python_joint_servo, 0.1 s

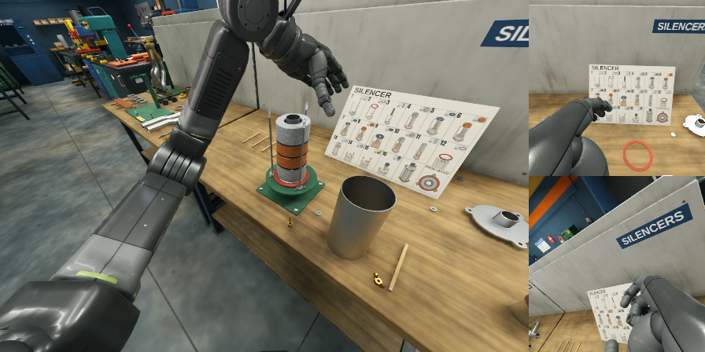R joints 148 68 -113 87 125 -41 59, 591 -311 449, 32 88 -35, 94 -34 0, 29, tips 16 16 107, 16 77 108, 6 44 74, -10 40 66, -21 39 59. L joints 94 22 -33 92 66 -96 63, 566 48 369, -2 -59 -80, -100 5 -1, 96, tips 15 25 116, 22 -119 117, 4 -120 117, -13 -119 114, -29 -116 93. Torso joints 176. Base. Head 23 32. Camera 164 33 504, 68 33 -66, 38 -92 -7
right.servo_j([2.583, 1.194, -1.975, 1.526, 2.180, -0.708, 1.036])
right.gripper.move(0.029)
right.move_thumb(0.016, 0.016, 0.107)
right.move_index(0.016, 0.077, 0.108)
right.move_middle(0.006, 0.044, 0.074)
right.move_ring(-0.010, 0.040, 0.066)
right.move_little(-0.021, 0.039, 0.059)
left.servo_j([1.647, 0.379, -0.584, 1.601, 1.150, -1.672, 1.108])
left.gripper.move(0.096)
left.move_thumb(0.015, 0.025, 0.116)
left.move_index(0.022, -0.119, 0.117)
left.move_middle(0.004, -0.120, 0.117)
left.move_ring(-0.013, -0.119, 0.114)
left.move_little(-0.029, -0.116, 0.093)
torso.move(0.176)
base.move(0.000, 0.000, 0.000)
head.move(0.395, 0.556)

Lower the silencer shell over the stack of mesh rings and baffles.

right.move_thumb(0.016, 0.017, 0.107)
left.servo_j([1.498, 0.382, -0.521, 1.746, 1.158, -1.560, 1.180])
left.move_index(0.021, -0.119, 0.117)
left.move_little(-0.028, -0.116, 0.093)
